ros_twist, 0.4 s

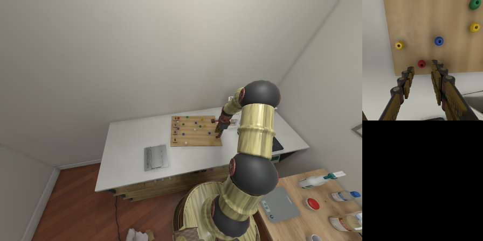R 540 -240 895, 1 0 -100, 98 -18 1, 36. Base. Head -11 50. Camera 53 174 1749, 62 -12 -77, -19 -98 0

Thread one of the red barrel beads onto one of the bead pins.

twist: {linear: {x: -0.005, y: 0.002, z: -0.095}, angular: {x: 0.00, y: 0.00, z: 0.00}}
gripper: {position: 0.036}
cmd_vel: {linear: {x: 0.000, y: 0.000}, angular: {z: 0.000}}
head: {pan: 0.00, tilt: 0.00}
